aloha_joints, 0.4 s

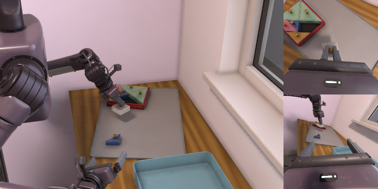R joints -44 14 27 120 -71 25 156, 297 -158 153, 54 84 -7, 78 -46 43, 110. L joints -9 34 -3 128 -69 -75 -73, 428 256 110, 52 16 -84, 29 -96 0, 13. Torso joints 738. Base. Camera 136 -1140 959, 23 84 -49, 97 -26 1
[-0.158, 0.586, -0.055, 2.226, -1.200, -1.306, -1.279, 0.12, -0.776, 0.239, 0.469, 2.094, -1.233, 0.434, 2.727, 1.00, 0.738, 0.000, 0.000, 0.000]

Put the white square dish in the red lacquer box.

[-0.205, 0.805, 0.104, 2.098, -1.074, -0.970, -1.454, 0.00, -0.778, 0.238, 0.469, 2.093, -1.233, 0.435, 2.725, 1.00, 0.738, 0.000, 0.000, 0.000]
